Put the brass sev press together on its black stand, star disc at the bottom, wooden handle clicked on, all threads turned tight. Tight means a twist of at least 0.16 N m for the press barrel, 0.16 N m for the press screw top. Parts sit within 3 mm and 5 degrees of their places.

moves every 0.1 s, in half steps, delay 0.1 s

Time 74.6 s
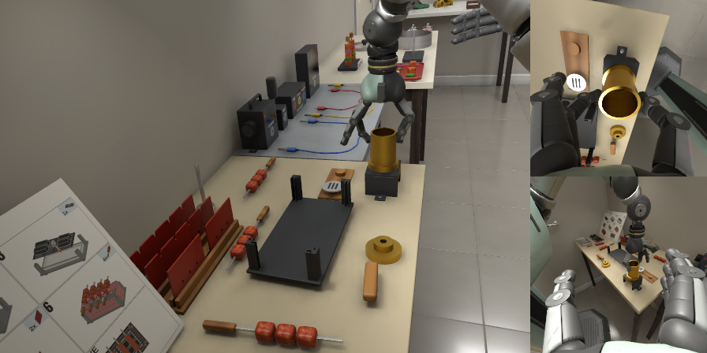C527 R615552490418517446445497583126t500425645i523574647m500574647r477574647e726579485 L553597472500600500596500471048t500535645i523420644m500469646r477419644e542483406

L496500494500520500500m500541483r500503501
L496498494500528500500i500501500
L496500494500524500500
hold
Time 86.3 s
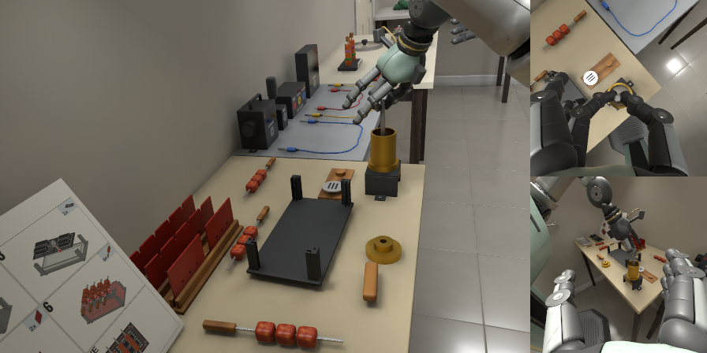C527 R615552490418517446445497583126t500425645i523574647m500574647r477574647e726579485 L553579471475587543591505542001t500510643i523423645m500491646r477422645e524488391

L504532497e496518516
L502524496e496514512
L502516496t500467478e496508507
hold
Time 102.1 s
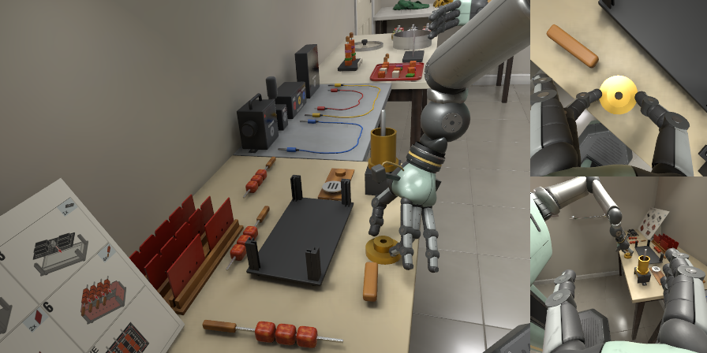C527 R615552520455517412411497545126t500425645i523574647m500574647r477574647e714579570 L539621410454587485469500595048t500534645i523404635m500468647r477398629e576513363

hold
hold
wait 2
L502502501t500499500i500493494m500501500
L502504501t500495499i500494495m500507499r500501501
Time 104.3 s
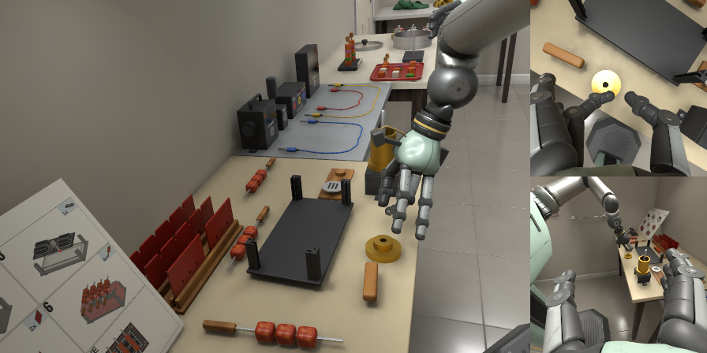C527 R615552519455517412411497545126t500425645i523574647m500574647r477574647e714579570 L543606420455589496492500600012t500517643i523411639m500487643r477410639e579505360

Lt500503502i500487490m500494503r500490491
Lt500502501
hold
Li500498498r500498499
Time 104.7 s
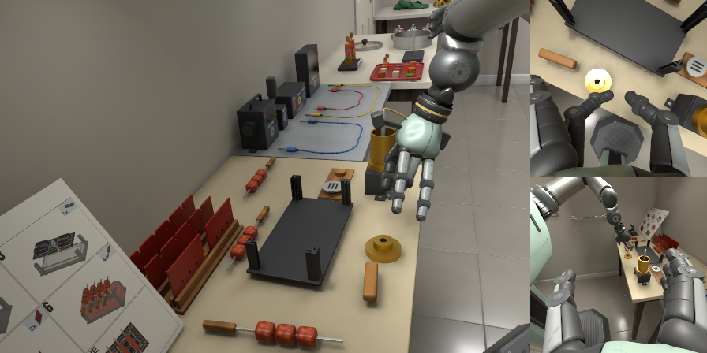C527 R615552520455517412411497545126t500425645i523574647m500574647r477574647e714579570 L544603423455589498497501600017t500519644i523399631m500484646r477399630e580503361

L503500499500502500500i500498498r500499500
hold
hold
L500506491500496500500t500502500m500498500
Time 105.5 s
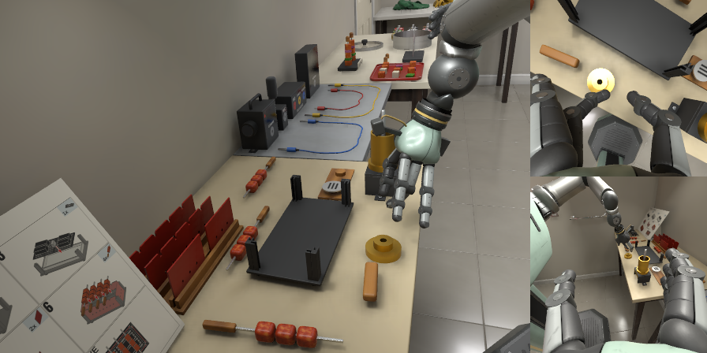C527 R615552520455517412411497545126t500425645i523574647m500574647r477574647e714579570 L543606420455589495491501600027t500523645i523403634m500478646r477397629e579505361

L489550456500470504500
L489548468500478504500t500504500
L489542481499488502500
L492532489
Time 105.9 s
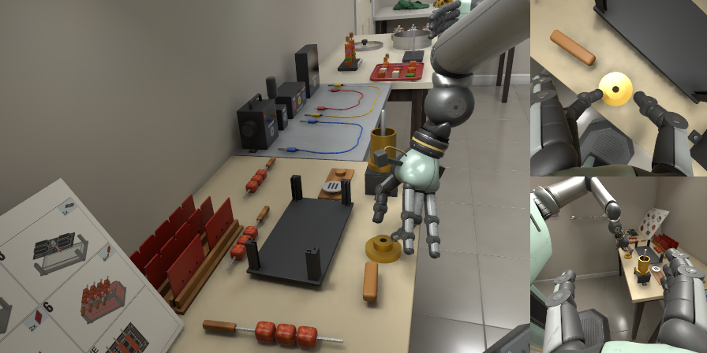C527 R615552520455517412411497545126t500425645i523574647m500574647r477574647e714579570 L541617412454588486471500596045t500532645i523404635m500469647r477397629e576512363

L496522496
Li500496497
L501502498
L501498498
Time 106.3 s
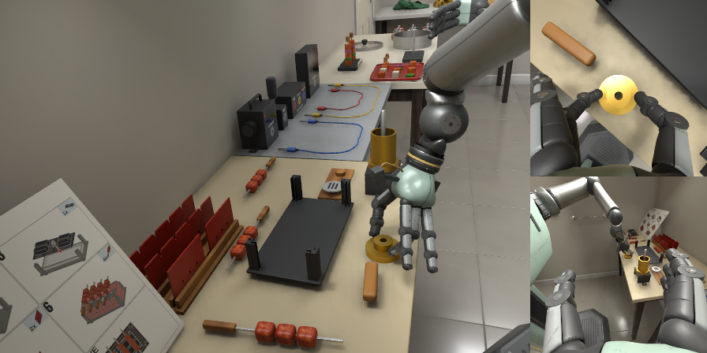C527 R615552520455517412411497545126t500425645i523574647m500574647r477574647e714579570 L539622411454588485469501595046t500533645i523404635m500469647r477397629e575516363

Li500496496
Li500496496
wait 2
L502502496t500499500m500501500
L502504496t500494499i500497498m500510498r500501501
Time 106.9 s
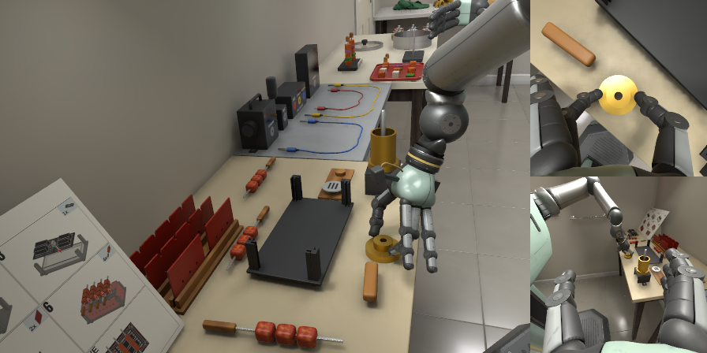C527 R615552520455517412411497545126t500425645i523574647m500574647r477574647e714579570 L539622411454588485469500595046t500533645i523401633m500469647r477397629e575516363

L502504496t500499500i500496496m500501500r500500499
Lt500496500
Lt500494500
Lt500490500r500498498
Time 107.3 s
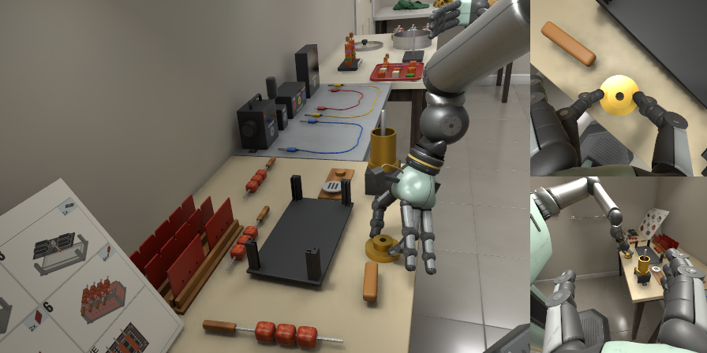C527 R615552520455517412411497545126t500425645i523574647m500574647r477574647e714579570 L539623411454588485469500595042t500530645i523398630m500471646r477400632e575516363

Lt500496499i500500501m500508498
Lt500486496i500503503m500525493r500499499
Lt500478491i500506505m500540484r500502502
Lt500474489i500506505m500543481r500505504
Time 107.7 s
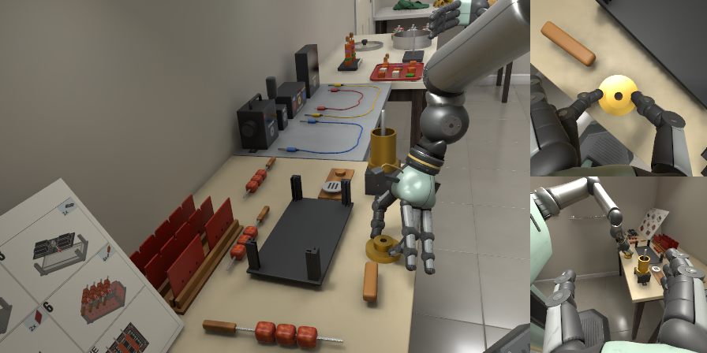C527 R615552520455517412411497545126t500425645i523574647m500574647r477574647e714579570 L539623411454588485469500595040t500528645i523399630m500470646r477402633e575516363

Li500506505r500506505
Li500506505r500506504
Li500507505r500505503
Li500507505r500503502
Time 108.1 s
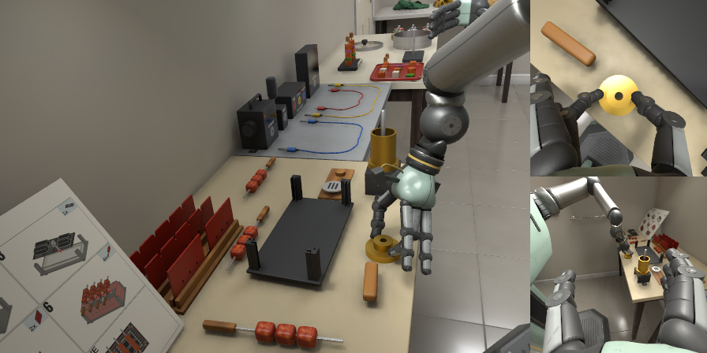C527 R615552520455517412411497545126t500425645i523574647m500574647r477574647e714579570 L539623411454588485469500595040t500528645i523406636m500470647r477409639e575516363

Li500507504
L502500496i500507504
L501496498
L501494498i500506503r500498498
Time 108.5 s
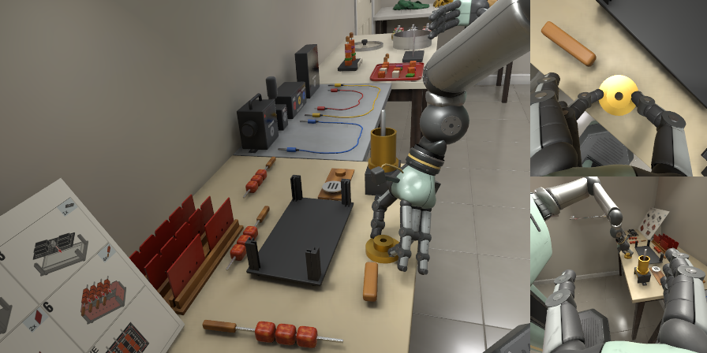C527 R615552520455517412411497545126t500425645i523574647m500574647r477574647e714579570 L539623411454588485469500595040t500528645i523414641m500470647r477413642e575516363

L501490498
L501486498i500505502
L501484498
L503484499i500503501e504486502
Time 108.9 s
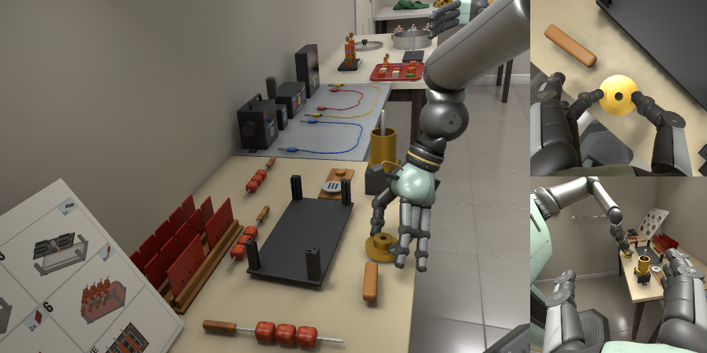C527 R615552520455517412411497545126t500425645i523574647m500574647r477574647e714579570 L539621411454588485469500595040t500528645i523420644m500470647r477416643e575515363

L503484499
hold
hold
hold
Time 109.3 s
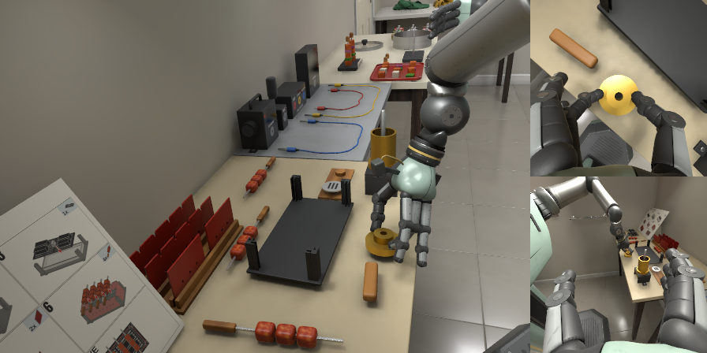C527 R615552520455517412411497545126t500425645i523574647m500574647r477574647e714579570 L539619411454588485469500595040t500528645i523422645m500470647r477416643e576513363

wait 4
L501494498500504500500
L503490499500508500500
L504484504501514498500
L506476510502520496500
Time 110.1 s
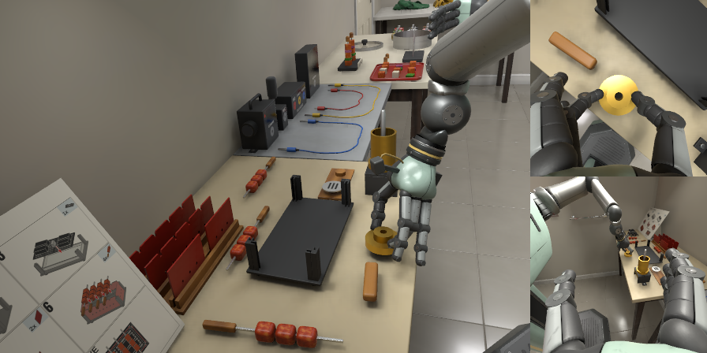C527 R615552520455517412411497545126t500425645i523574647m500574647r477574647e714579570 L539618411454588487473501596040t500528645i523422645m500470647r477416643e576512362

L511466519502528496500
L516456530502534496500
L520442544502540496500
L523432556501542498500
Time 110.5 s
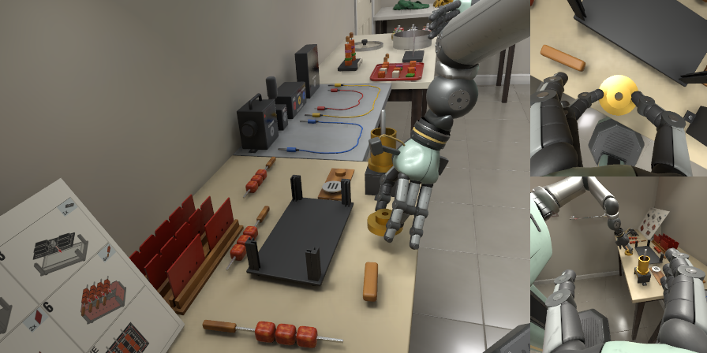C527 R615552519455517412411497545126t500425645i523574647m500574647r477574647e714579570 L542610417455589498495500600040t500528645i523422645m500470647r477416643e579509357

L527426567501544498500e517458502
L530422573502544501500e517456511
L532420574503540504500e516458513
L530420573503536504500e515462519
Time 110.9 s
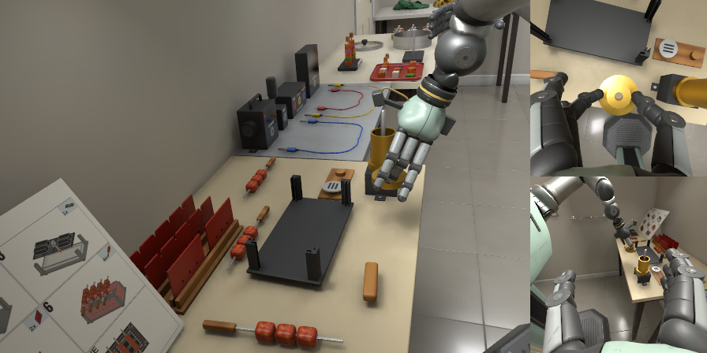C527 R615552520455517412411497545126t500425645i523574647m500574647r477574647e714579570 L548594432456589513528500596040t500528645i523422645m500470647r477416643e583500356

L527426570501530503500e512464524
L526432564501524503500e511466528
L522442554501516503500e510470530
L519454543502510501500e507474526
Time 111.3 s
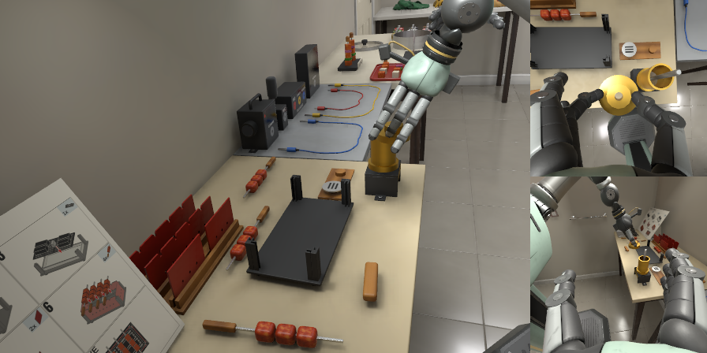C527 R615552520455517412411497545126t500425645i523574647m500574647r477574647e714579570 L553579448458588522547500588040t500528645i523422645m500470647r477416643e586492361

L514466530
L509476518
L506484510
L503492504
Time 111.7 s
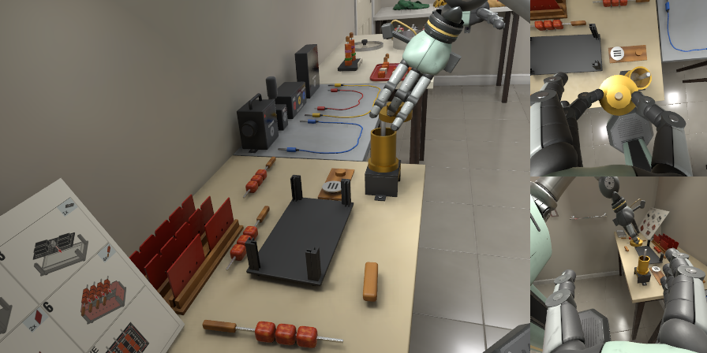C527 R615552520455517412411497545126t500425645i523574647m500574647r477574647e714579570 L556572454458588524550500587040t500528645i523422645m500470647r477416643e588487366

L503496499
hold
hold
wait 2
L499498506
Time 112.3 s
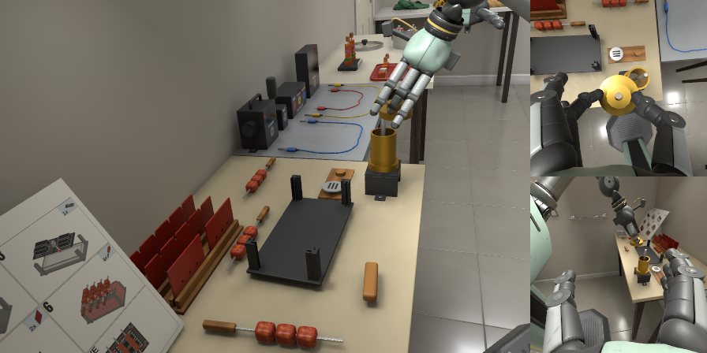C527 R615552520455517412411497545126t500425645i523574647m500574647r477574647e714579570 L556572455458588524549500587040t500528645i523422645m500470647r477416643e588487367

L498498517
L496500534498500499500
L494500548496500498500
L494502557496500498500
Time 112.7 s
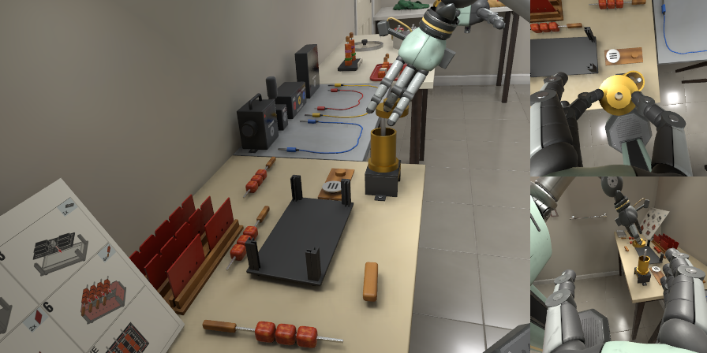C527 R615552519455517412411497545126t500425645i523574647m500574647r477574647e714579570 L555572460459588523549500587040t500528645i523422645m500470647r477416643e587487372

L494504555496500498500
L495512536
L499522515
L502530501500500500500
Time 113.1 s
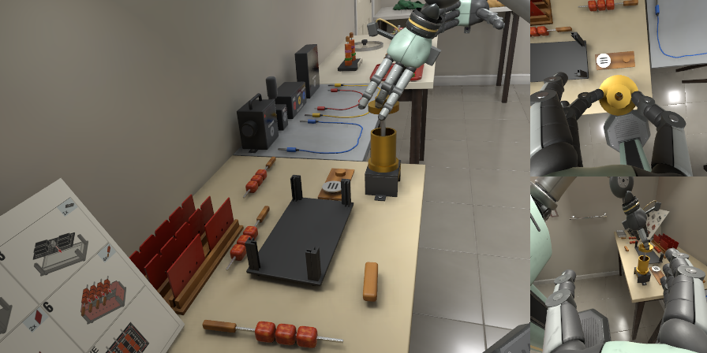C527 R615552520455517412411497545126t500425645i523574647m500574647r477574647e714579570 L554575470460589521549502587040t500528645i523422645m500470647r477416643e585487384

L502534496
L502540496
L504540497e490518511
L504532497e493514510
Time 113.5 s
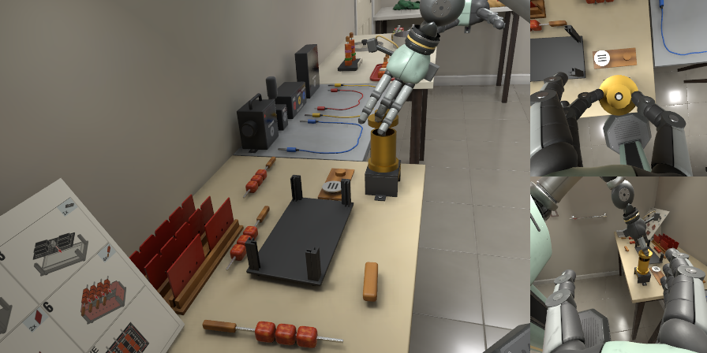C527 R615552520455517412411497545126t500425645i523574647m500574647r477574647e714579570 L553583470460589520549502587040t500528645i523422645m500470647r477416643e583491387

L502522496e493512505
L502516496e494510504
L502512496e496508504
hold
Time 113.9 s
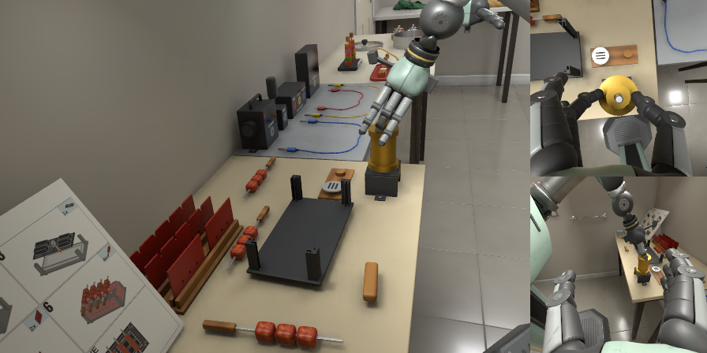C527 R615552520455517412411497545126t500425645i523574647m500574647r477574647e714579570 L554588470460589521549502587040t500527644i523422645m500469647r477416643e581494388

L501506498
hold
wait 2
L499502497496504494500
L499500497492508485500
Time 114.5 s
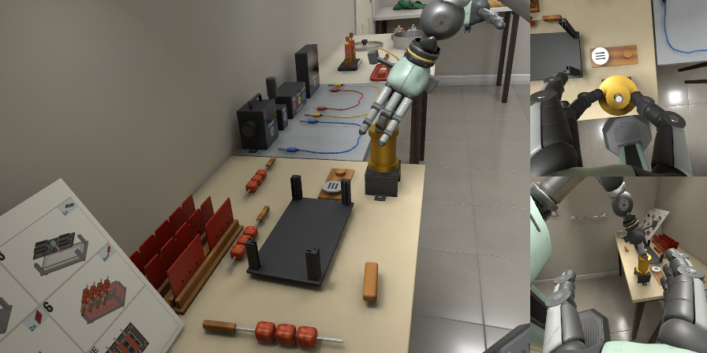C527 R615552520455517412411497545126t500425645i523574647m500574647r477574647e714579570 L554588470460589521549502587040t500527644i523422645m500469647r477416643e581494388

L496500498487514478500
L496500498484522474500
L498500499480530472500
L498500499480536474500
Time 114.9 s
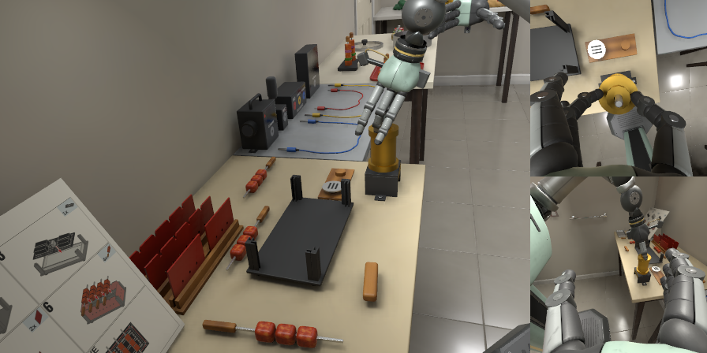C527 R615552520455517412411497545126t500425645i523574647m500574647r477574647e714579570 L553588471475595517558501581040t500527644i523422645m500470647r477416643e581495389

L499502497478544478500
L502502496479550480500t500475490m500542481r500495497
L502502496482544487500t500485495i500494497m500530489
L504502497488534492500t500507501i500483491m500505498r500490493
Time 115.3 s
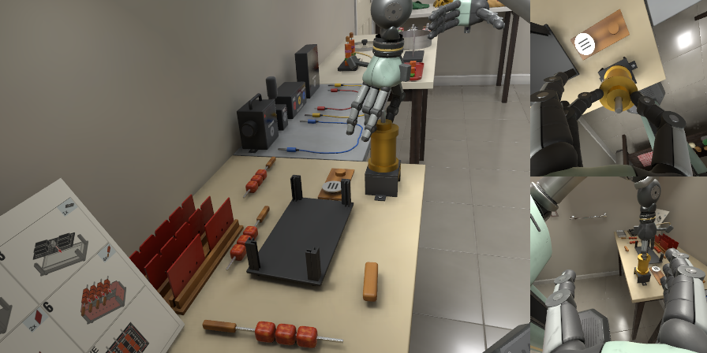C527 R615552520455517412411497545126t500425645i523574647m500574647r477574647e714579570 L552588471496600506580500560036t500525643i523422645m500471647r477416643e582494399

L504502496494524495500t500521502i500480488m500486500r500487490
L504502496497508496500t500524502i500484489m500482500
L504502496498460499500t500525501i500490492m500480500r500490492
L504498497499410502500t500512500i500493494m500490500
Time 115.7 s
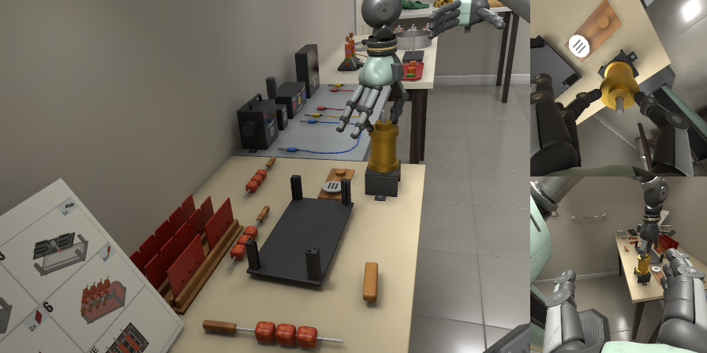C527 R615552520455517412411497545126t500425645i523574647m500574647r477574647e714579570 L553588471500600500589500545056t500537645i523404635m500463647r477408638e584494405

L501498498499386502500t500504499m500498499r500494495
L501498498500382500500t500499500m500501500
L502498496500380500500r500497497e495510502
L502498496498382499500t500499500e502500505
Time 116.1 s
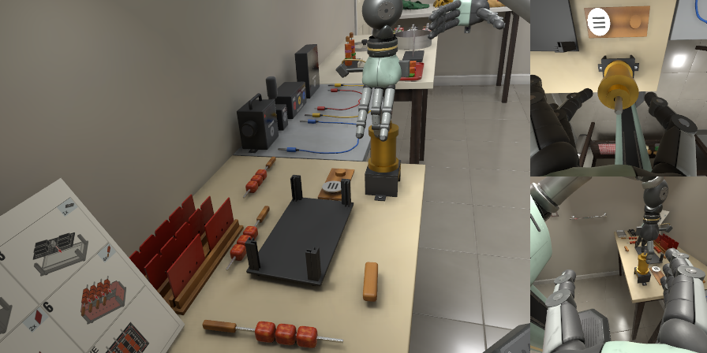C527 R615552520455517412411497545126t500425645i523574647m500574647r477574647e714579570 L553588471500600500533500594076t500548645i523398629m500454646r477404635e580499403

L504496497497382501500r500496496e501502507
L504498497499382502500r500495496e502498505
L501500498499382502500e501500503
L502498496500382500500e500502504
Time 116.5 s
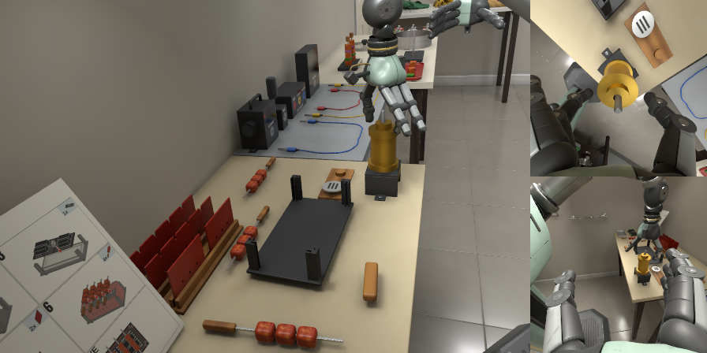C527 R615552520455517412411497545126t500425645i523574647m500574647r477574647e714579570 L553588471500600500448500586075t500547645i523397629m500454647r477405636e581499403

L502500496500380500500r500496497e502500505
L502498496500382500500r500496496e500502504
L503500499500386500500e499502506
L501502498500386500500e497506505
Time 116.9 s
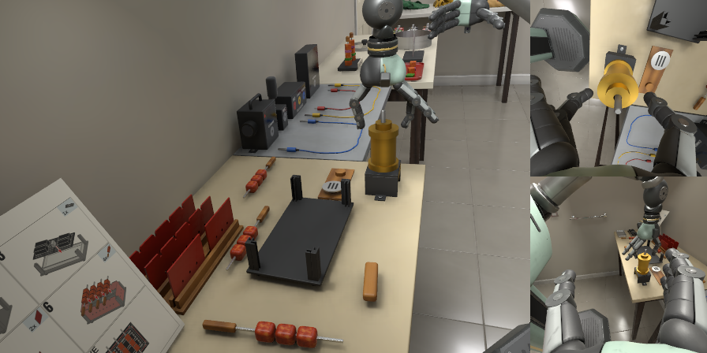C527 R615552520455517412411497545126t500425645i523574647m500574647r477574647e714579570 L553588471500600500401500515075t500547645i523397629m500454647r477400632e581499403

L502502496497386501500e499506506
L502504496498386499500e497508505
L503504499500386500500e497506505
L502506496499388502500e498504504
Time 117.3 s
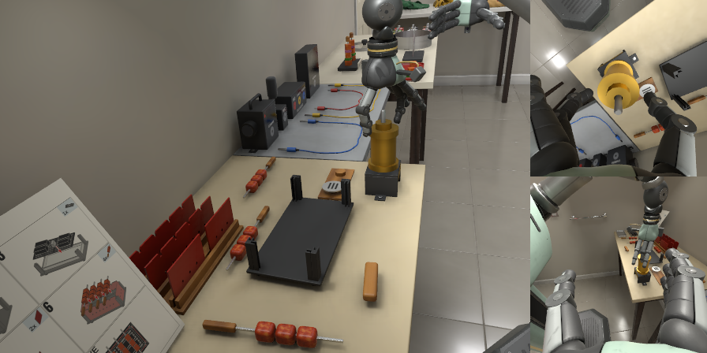C527 R615552520455517412411497545126t500425645i523574647m500574647r477574647e714579570 L553589471500600500424500435075t500547645i523397629m500454647r477398629e580499404

L502506496499388502500e496508503
L504504497500386500500e498506504
L501504498500386500500e496508503
L501506498500384500500e497506505
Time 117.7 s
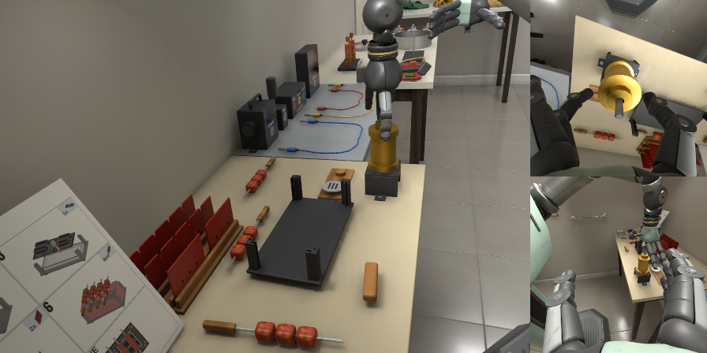C527 R615552520455517412411497545126t500425645i523574647m500574647r477574647e714579570 L553590471500600500498500400075t500547645i523397629m500454647r477398629e580500403

L501506498500380500500e500502504
L502502496499384502500t500501500e500504504
L504500497499410502500t500497500m500504500
L504500497500450500500t500494500m500507500
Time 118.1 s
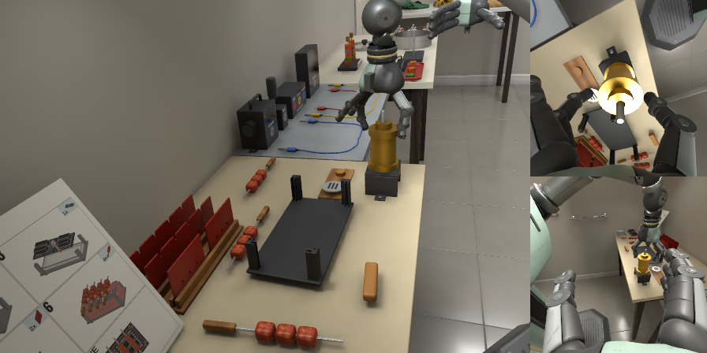C527 R615552520455517412411497545126t500425645i523574647m500574647r477574647e714579570 L553592471500600500575500434075t500547645i523397629m500454647r477398629e580501403

L502498496500480500500t500490500m500510500
Lt500490500m500512500
Lt500489500m500505500
Lt500500499m500501500
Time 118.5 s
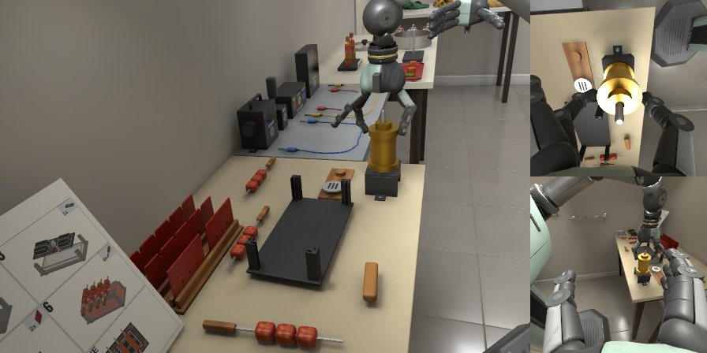C527 R615552520455517412411497545126t500425645i523574647m500574647r477574647e714579570 L553592471500600500588500453061t500541645i523397629m500463647r477398629e579503403

Lt500489498i500503503m500518496r500503503
L499500497501530498500t500479495i500506505m500534490r500505504
L501500498501578498500t500471493m500543484r500506505e511482510
L502498496502610501500i500506505m500541485r500506505
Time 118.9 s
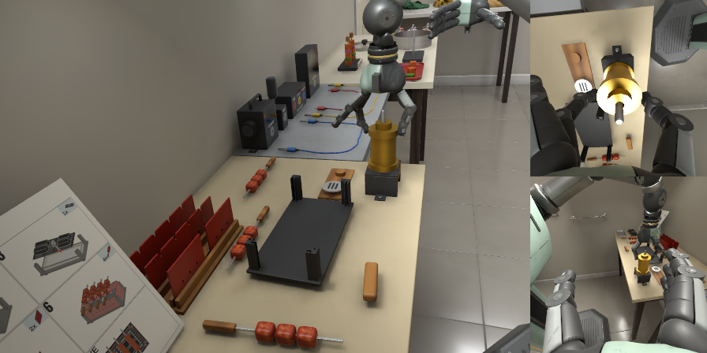C527 R615552520455517412411497545126t500425645i523574647m500574647r477574647e714579570 L553592471500600500584500446058t500540645i523399631m500465646r477399631e579502403

L502498496502620501500t500469492i500506505m500542484r500506505
L502498496500618500500i500507505r500507505e518472513
L500498496500618500500r500507505
L500498496503618499500i500505504r500507504e521472515
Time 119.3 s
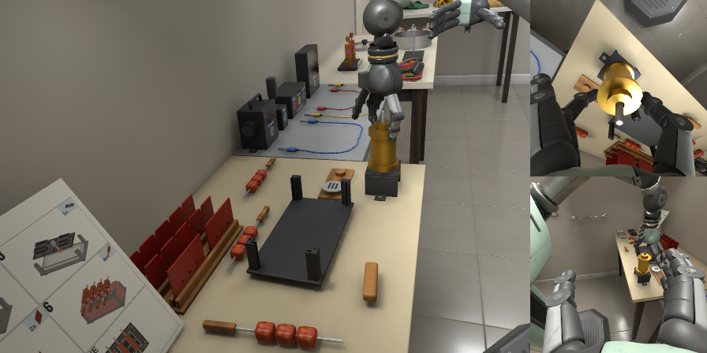C527 R615552520455517412411497545126t500425645i523574647m500574647r477574647e714579570 L553592471500600500515500401057t500540645i523406637m500465646r477406637e582496405

L500498496503618499500i500506504r500507504
L499498497503618499500i500507504r500507504
L499500497502620501500i500503502r500507504e523474521
L499500497502618501500i500502501r500507503
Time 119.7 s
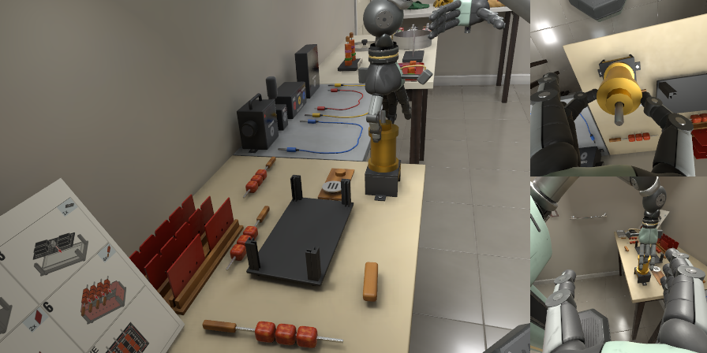C527 R615552520455517412411497545126t500425645i523574647m500574647r477574647e714579570 L553592471500600500433500425057t500539645i523414641m500465646r477415641e587490407

L499498497503618499500t500471492i500502501
L499500497501618498500i500501500r500504501e526478524
L499500497501614498500i500501500
L501498498503612499500i500502501e512492513
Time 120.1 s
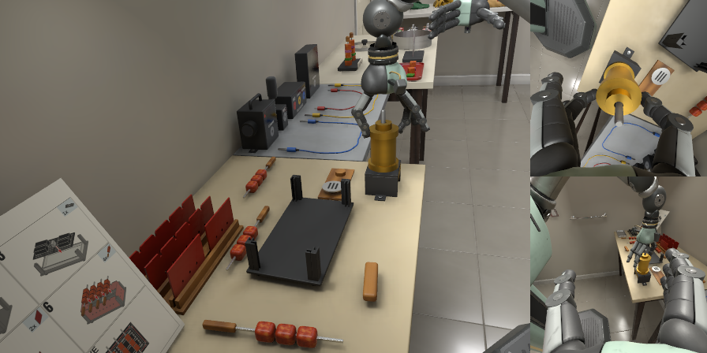C527 R615552520455517412411497545126t500425645i523574647m500574647r477574647e714579570 L553592471500600500400500504057t500538644i523417643m500464646r477422645e592485411

L501500498503612499500t500472493i500503502e501502503
L501500498503614499500e497506501
L501498498500614500500e498506504
L501500498500612500500i500500499e497504505
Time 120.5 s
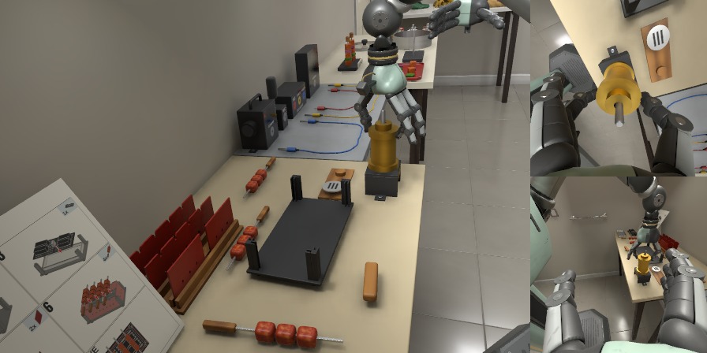C527 R615552519455517412411497545126t500425645i523574647m500574647r477574647e714579570 L553592471500600500437500578057t500538644i523419644m500464647r477423645e594483412

L501500498501612498500e498502504
L501500498503612499500e500502504
L501500498503614499500i500503501e500502504
L501498498502614501500t500480496i500502501m500532491e498504504
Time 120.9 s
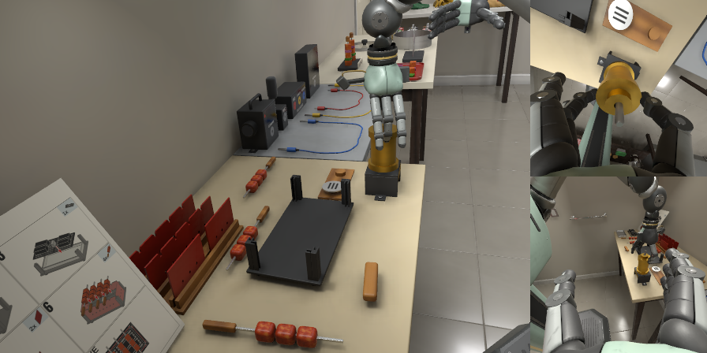C527 R615552520455517412411497545126t500425645i523574647m500574647r477574647e714579570 L553592471500600500515500599057t500538644i523419644m500464646r477423645e594483412

L501500498500614500500t500494500i500501501m500510499e496506503
L501500498501608498500t500501500i500499500m500500501
L502500496501572498500m500499500e504498506
L502500496e493508496
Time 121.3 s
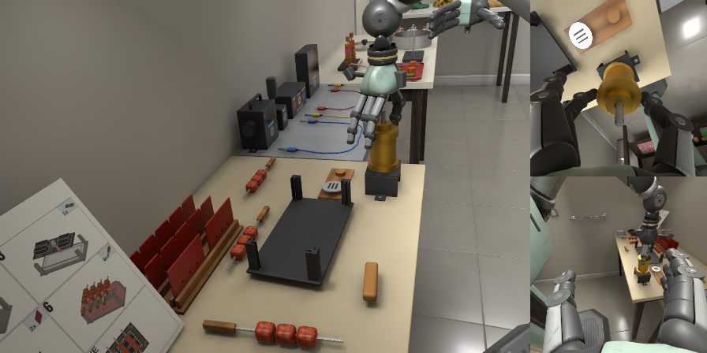C527 R615552520455517412411497545126t500425645i523574647m500574647r477574647e714579570 L553592471500600500583500555059t500540645i523420644m500463647r477423645e594483413

L503500499502464501500t500500499m500499500e463534475
L501498498500410500500t500503500i500497498m500497500r500497499e448550465
L500498496500384500500t500507500i500490494m500493499r500489495
L502498496497380501500t500508500i500486492m500493499r500483491
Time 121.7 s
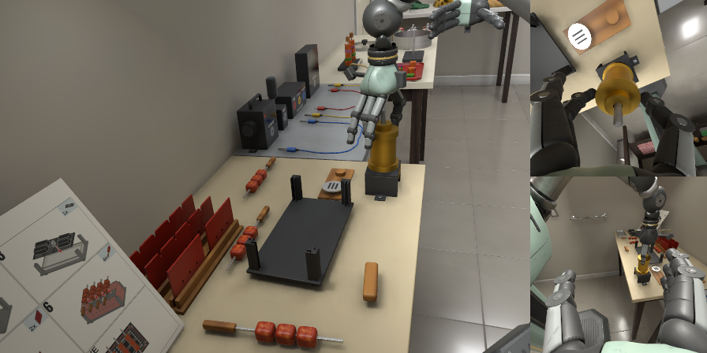C527 R615552520455517412411497545126t500425645i523574647m500574647r477574647e714579570 L553592471500600500571500571063t500541644i523419644m500460647r477422645e588489408

L503498499497382501500t500506501i500484490m500495500r500483490
L504498500499382502500t500502500i500488491r500486490
L504498497499386502500i500492493r500490493
L500498496500386500500t500499500m500501500e487522498
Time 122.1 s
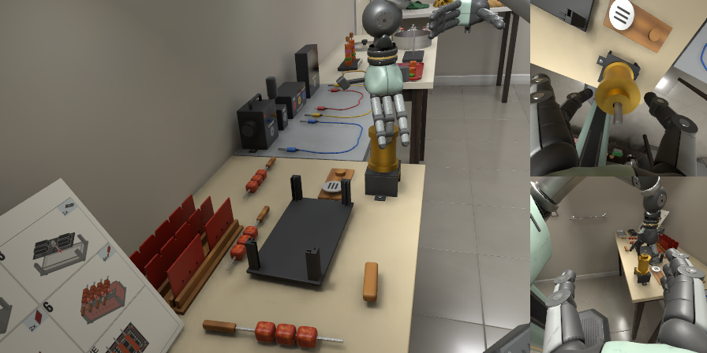C527 R615552520455517412411497545126t500425645i523574647m500574647r477574647e714579570 L553592471500600500490500600077t500549645i523402634m500454647r477404635e583496405

L501498498500386500500r500496497
L503498499499382502500
L504500497497382501500i500496497r500499499e490520502
L501500498498382499500e497508505
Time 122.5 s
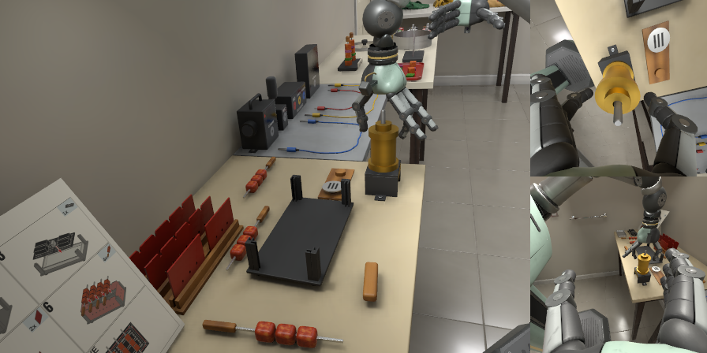C527 R615552520455517412411497545126t500425645i523574647m500574647r477574647e714579570 L553592471500600500418500557075t500548645i523403634m500454647r477398629e580501403

L501498498500382500500e500502504
L503498499500382500500i500496496r500498498e499504502
L504496497499382502500e500502504
L502498496499382502500i500496497e500502504
